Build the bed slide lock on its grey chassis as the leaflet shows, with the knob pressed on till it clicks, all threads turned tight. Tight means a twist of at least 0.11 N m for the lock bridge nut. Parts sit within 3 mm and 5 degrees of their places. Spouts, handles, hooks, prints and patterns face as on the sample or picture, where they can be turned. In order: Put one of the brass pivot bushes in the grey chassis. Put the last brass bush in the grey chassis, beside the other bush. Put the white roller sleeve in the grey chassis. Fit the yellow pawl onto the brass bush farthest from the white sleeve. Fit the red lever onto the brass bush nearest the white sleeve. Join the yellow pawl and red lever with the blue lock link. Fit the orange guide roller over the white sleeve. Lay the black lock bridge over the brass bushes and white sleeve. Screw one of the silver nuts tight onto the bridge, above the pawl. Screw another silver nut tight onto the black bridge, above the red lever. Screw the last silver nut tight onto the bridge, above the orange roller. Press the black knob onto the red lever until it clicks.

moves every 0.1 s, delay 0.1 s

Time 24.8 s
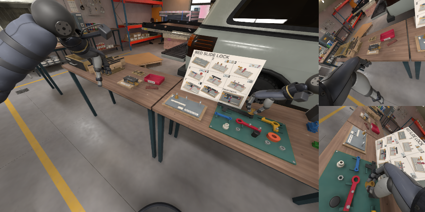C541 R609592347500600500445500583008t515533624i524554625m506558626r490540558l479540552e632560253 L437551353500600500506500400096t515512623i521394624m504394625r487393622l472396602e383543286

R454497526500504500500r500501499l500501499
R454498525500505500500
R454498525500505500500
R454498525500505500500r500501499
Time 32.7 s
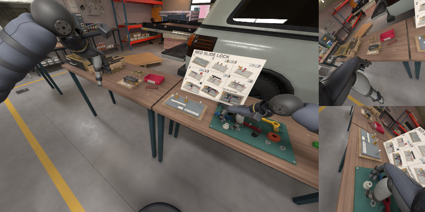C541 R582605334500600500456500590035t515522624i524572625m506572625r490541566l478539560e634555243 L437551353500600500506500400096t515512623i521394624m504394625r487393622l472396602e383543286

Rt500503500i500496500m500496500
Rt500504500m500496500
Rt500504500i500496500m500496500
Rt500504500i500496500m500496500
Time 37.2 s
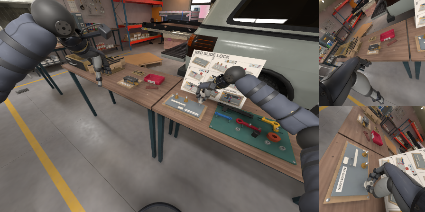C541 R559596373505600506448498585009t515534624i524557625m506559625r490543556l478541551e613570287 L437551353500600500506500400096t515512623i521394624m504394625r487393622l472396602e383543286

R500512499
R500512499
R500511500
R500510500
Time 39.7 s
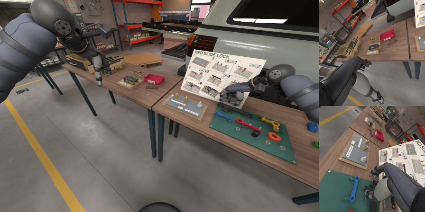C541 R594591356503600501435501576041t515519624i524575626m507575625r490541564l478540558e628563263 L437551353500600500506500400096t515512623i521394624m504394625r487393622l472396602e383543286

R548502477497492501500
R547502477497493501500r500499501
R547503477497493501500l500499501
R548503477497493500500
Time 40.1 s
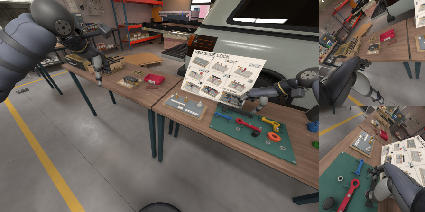C541 R615592345501600497427503568041t515519624i524575626m507575625r490541566l479540559e631560256 L437551353500600500506500400096t515512623i521394624m504394625r487393622l472396602e383543286

R548502477497494500500
R547503478497494500500
R545505478497495500500
R536510483498496500500
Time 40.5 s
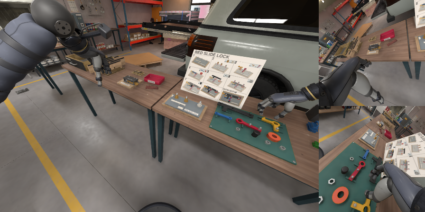C541 R635594335500600493421504561041t515519624i524575626m507575625r490540566l478539560e631560254 L437551353500600500506500400096t515512623i521394624m504394625r487393622l472396602e383543286

R525515488499497500500
R512516494
R504514498
R500508500
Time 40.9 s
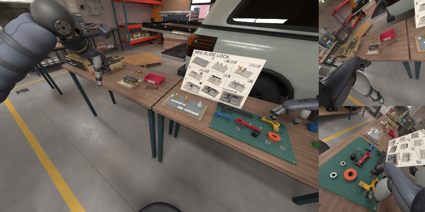C541 R644600331500600492419505558041t515519624i524575626m507575625r490540566l478539560e631561255 L437551353500600500506500400096t515512623i521394624m504394625r487393622l472396602e382543286

hold
hold
hold
hold
R500505499501500502500t500505500i500494500m500495500
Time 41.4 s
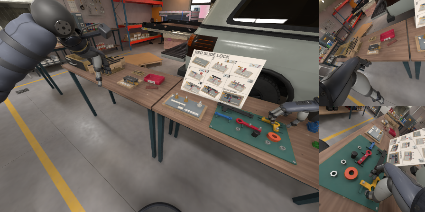C541 R644601331501600492419505558041t515519624i524575626m507575625r490540566l478539560e631561254 L437551353500600500506500400096t515512623i521394624m504394625r487393622l472396602e383543286

R501511499502499503500
R501514499t500505500i500494500m500495500
R500514500t500504500i500494500m500495500
R500511500t500504500i500494500m500495500
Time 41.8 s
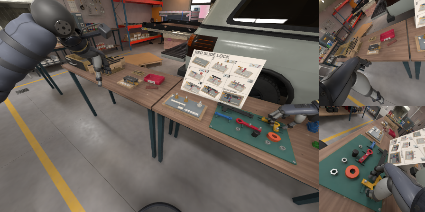C541 R645606331498600494418502558029t515524624i524568626m507569625r490540566l478539560e631562254 L437551353500600500506500400096t515512623i521394624m504394625r487393622l472396602e383543286

R499507500t500504500i500494500m500495500
Rt500504500i500494500m500495500
R500501499t500504500i500494500m500495500
Rt500504500i500494500m500495500
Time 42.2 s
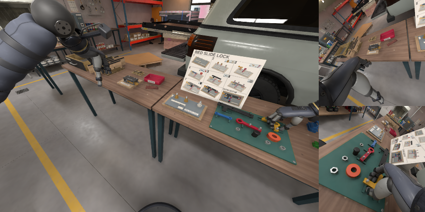C541 R644608331498600494418502558019t515528624i524561626m507563625r490540566l478539560e631562254 L437551353500600500506500400096t515512623i521394624m504394625r487393622l472396602e383543286

Rt500505500i500498500m500494500
Rt500505500m500494500
Rt500501500i499496499m500499500
Rt501508498i499492498m499496498r500500499l501501499
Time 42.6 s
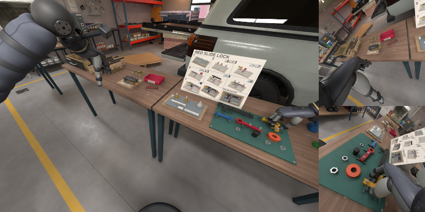C541 R644608331498600494418502558013t515531625i524560626m507559627r490540566l478539560e631562254 L437551353500600500506500400096t515512623i521394624m504394625r487393622l472396602e383543286

Rt501515494i498488496m499493495r500500497l501500497
R500498500t502521492i498487495m499490494
R501495500m500491495r500500497l501500497
R500488500r500500497l501501497
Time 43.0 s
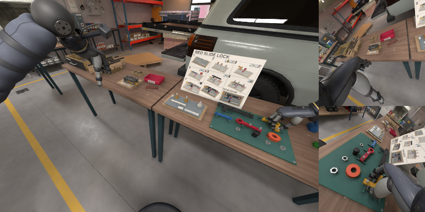C541 R645607331498600494418502558010t515532624i525557626m506558625r490540563l479539557e631562254 L437551353500600500506500400096t515512623i521394624m504394625r487393622l472396602e383543286

R498480500t503519494i497489496
R494472503r500500497l500500498e500492501
R487469506r500500497l500500498
R472476513501500500500
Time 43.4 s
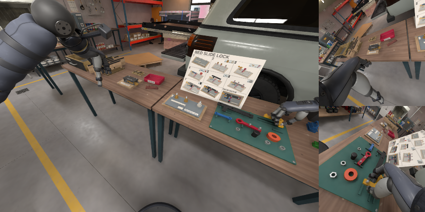C541 R642597332498600494418502558011t515532624i524557626m507559625r490540560l479540554e631560254 L437551353500600500506500400096t515512623i521394624m504394625r487393622l472396602e382543286

R458487519
R452494523r500501498l500501498
R451496524501499500500
R452497523
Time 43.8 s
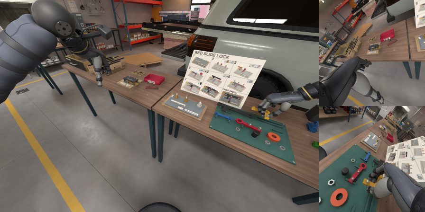C541 R623593341499600495418502557011t515532624i524557626m507559625r490541557l479540552e630561258 L437551353500600500506500400096t515512623i521394624m504394625r487393622l472396602e382543286

R452498522t503519493r499501499l500501499
R451498522501500500500
R451498523
R452498523502500500500r500502499e490504522
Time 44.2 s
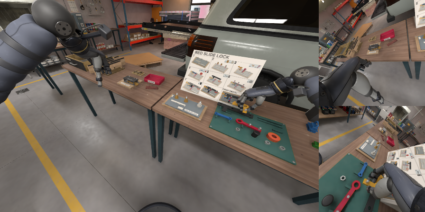C541 R604593350499600495418502557010t515532624i524557626m507559625r490541557l478541551e628564264 L437551353500600500506500400096t515512623i521394624m504394625r487393622l472396602e382543286

R452498523e488503524
R451497523
R451497523501499500500
R451497523
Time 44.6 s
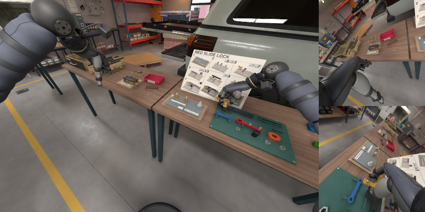C541 R581591361499600497418501557010t515532624i524557626m507559625r490543556l478541551e620566279 L437551353500600500506500400096t515512623i521394624m504394625r487393622l472396602e383543286

R452498522502500500500
R452498522502500500500
R452498522
R451498523501499500500e471497529
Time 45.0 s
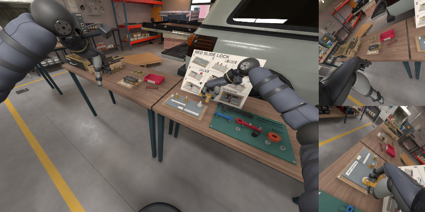C541 R560591371499600498417500556010t515532624i524557626m507559625r490543556l478541551e609567291 L437551353500600500506500400096t515512623i521394624m504394625r487393622l472396602e383543286

R451498523
R452497522t504519494
R452497522502500500500
R452498522
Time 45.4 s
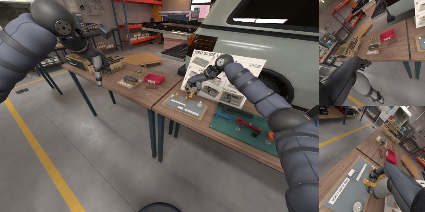C541 R539590381499600499417500556011t515532624i524558626m507559625r490543556l478541551e595566303 L437551353500600500506500400096t515512623i521394624m504394625r487393622l472396602e383543286

R454500522
R462506518501500499500
R473511512
R487514506
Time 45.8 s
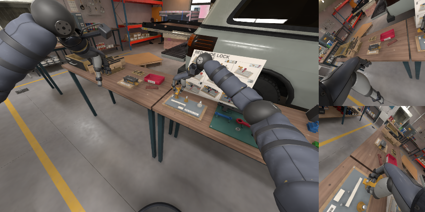C541 R523593389501600500417501555011t515532624i524558626m507558625r490543556l478541551e580565311 L437551353500600500506500400096t515512623i521394624m504394625r487393622l472396602e383543286

R497513501
R501507499
hold
hold
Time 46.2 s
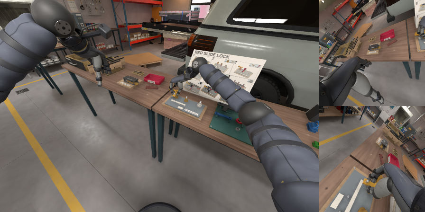C541 R521596389500600500417500555011t515532624i524558626m507558625r490543556l478541551e579567311 L437551353500600500506500400096t515512623i521394624m504394625r487393622l472396602e382543286

R500500500
hold
hold
hold
hold
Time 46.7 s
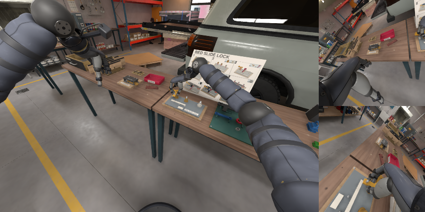C541 R522596390500600500417500555011t515532624i524558626m507558625r490543556l478541551e579567311 L437551353500600500506500400096t515512623i521394624m504394625r487393622l472396602e383543286

R499500500500502502500
R499502500501505503500
R499507498504504500500e511504495
R499510497507501496500
R498511497508500495500
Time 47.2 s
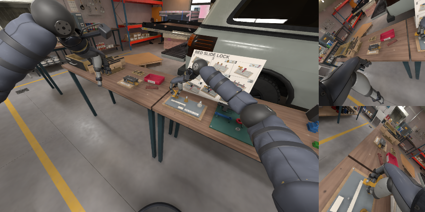C541 R521599389500600504419497559011t515532624i524558626m507558625r490543556l478541551e583569309 L437551353500600500506500400096t515512623i521394624m504394625r487393622l472396602e383543286

R498510497508500495500
R499508498505500497500
R500505500
R501503501
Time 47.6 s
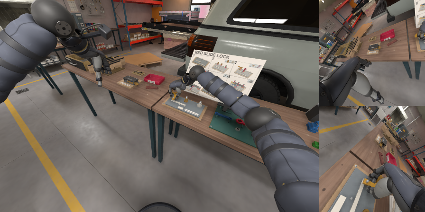C541 R521603389506599513419497559011t515532624i524558626m507558625r490543556l478541551e585571308 L437551353500600500506500400096t515512623i521394624m504394625r487393622l472396602e383543286

R501502501
R502501502498500501500
R502500503495500503500
R501499503491500506500
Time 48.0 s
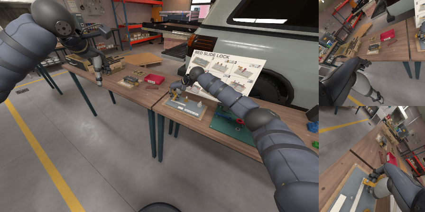C541 R521604390505599512419497559011t515532624i524558626m507558625r490543556l478541551e584571308 L437551353500600500506500400096t515512623i521394624m504394625r487393622l472396602e383543286

R501499501489500508500
R501499500492500505500
hold
R499499499
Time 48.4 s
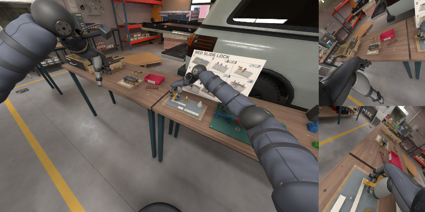C541 R522604390496600499420498559011t515532624i524558626m507558625r490543556l478541551e581571309 L437551353500600500506500400096t515512623i521394624m504394625r487393622l472396602e383543286

hold
hold
hold
R500502500
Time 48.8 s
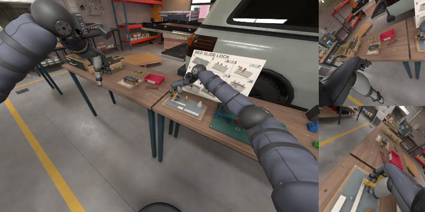C541 R521604390496600499419498559011t515532624i524558626m507558625r490543556l478541551e580571310 L437551353500600500506500400096t515512623i521394624m504394625r487393622l472396602e383543286

R500505500
R500505500
R500504499
hold
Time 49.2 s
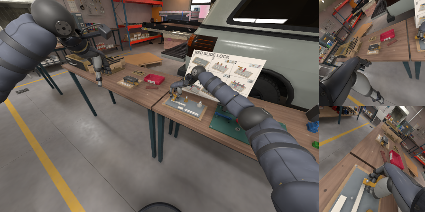C541 R521606390496600499419498559011t515532624i524558626m507558625r490543556l478541551e580572309 L437551353500600500506500400096t515512623i521394624m504394625r487393622l472396602e383543286

hold
R500501500
hold
Rt503515495i498492497m499493497
Rt501505499i499497499m499498499
R500499500t500499500i500501500m500501500
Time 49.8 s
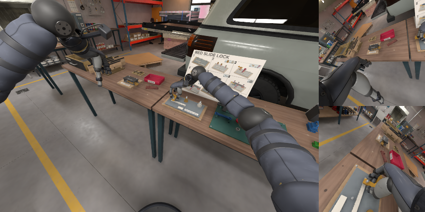C541 R521606390496600499419498559011t515532624i524558626m507558625r490543556l478541551e580572309 L437551353500600500506500400096t515512623i521394624m504394625r487393622l472396602e383543286

R500491500t500498500i500502500m500502500
R500482500t500497500i500504500m501503500
R501474499500499500500t500496500i500504500m500504500
R504472497500497501500t500489500i500514500m500512500r500498504l500499504
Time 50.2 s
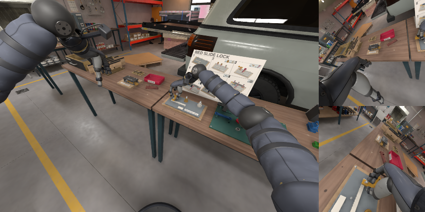C541 R521602389497600499419498559015t515530624i524560626m507560625r490543556l478541551e580570310 L437551353500600500506500400096t515512623i521394624m504394625r487393622l472396602e383543286

R517474490500493501500i500514500m499513500r500499504l500499503
R531479482500488500500r500498507l501498506e524491491
R541488476501484500500r500500504l500499503
R544497473500482500500r500500504
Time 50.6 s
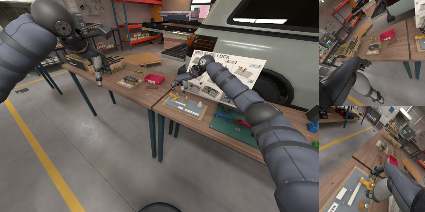C541 R530591384496600499412497548040t515519624i524575626m506574625r490541561l478540555e589566306 L437551353500600500506500400096t515512623i521394624m504394625r487393622l472396602e383543286

R543502474500481500500r500500502l500500502
R540502476500480501500r500500502
R538503476499480501500
R537503477500481500500r500499501l501500502
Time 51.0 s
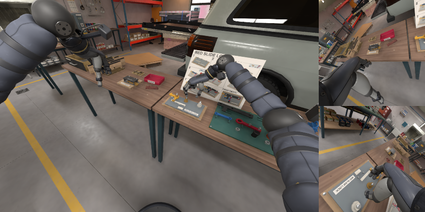C541 R546591375496600499403496525041t515519624i524575626m506575625r490541564l478539558e597567302 L437551353500600500506500400096t515512623i521394624m504394625r487393622l472396602e382543286

R537502478500481500500r500499501
R536502478499480500500
R534502479500480500500r500500501
R534502479500481500500
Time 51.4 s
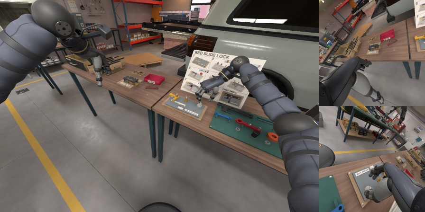C541 R564592364496600498400496492041t515519624i524575626m506575625r490540566l479539559e604568297 L437551353500600500506500400096t515512623i521394624m504394625r487393622l472396602e382543286

R535502479500481500500e510494494
R536502479500481500500e512489492
R536501478500481500500e513487490
R537501477500481500500e514483489
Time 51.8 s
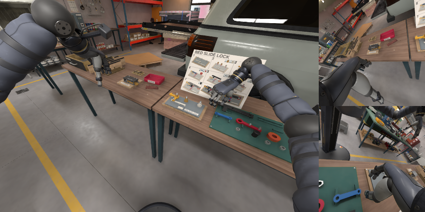C541 R579592354496600498407496465041t515519624i524575626m506575625r490540566l479539560e609564292 L437551353500600500506500400096t515512623i521394624m504394625r487393622l472396602e383543286

R536502478500482500500e515476487
R535502478500483500500e514469486 Le500500500
R537501478500485500500e513467485 Le500501500
R539501477500486500500e510467486
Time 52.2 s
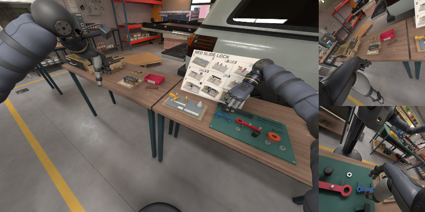C541 R593593346497600498418496444041t515519624i524575626m506575625r490540566l479539560e614555288 L437551353500600500506500400096t515512623i521394624m504394625r487393622l472396602e383543286

R538504476500487500500e509473486
R533509479499489500500e506484488
R524514484499492500500e505495492
R513515492
